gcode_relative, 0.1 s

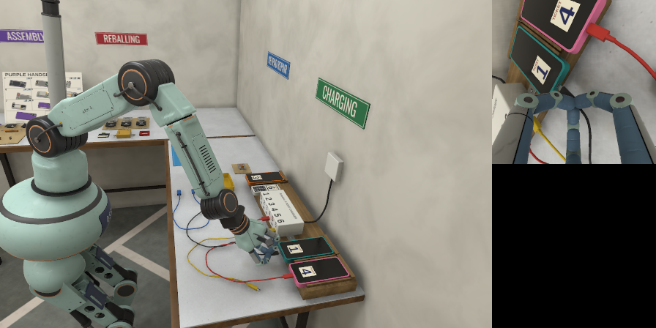R 564 -299 42, 61 1 -79, -79 -1 -61, 1, tips 0 -7 132, 8 4 133, -9 4 133. Base. Camera 303 -957 708, 22 86 -46, 97 -23 5

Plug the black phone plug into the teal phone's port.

G91 G1 X2.1 Y-0.2 Z-0.1 A0.0 B0.0 C0.0 S0.3
